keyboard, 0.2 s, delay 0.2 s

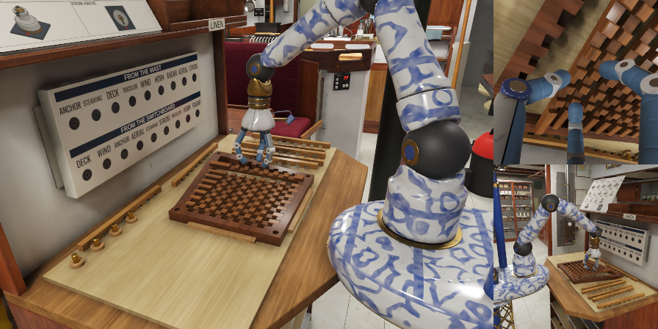R 20 409 894, -5 100 -7, -40 -9 -91, 42, tips 0 -15 147, 31 18 146, -31 18 146. Base. Camera 487, -1 43 90, 100 2 0

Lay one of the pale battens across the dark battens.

> f8 s1
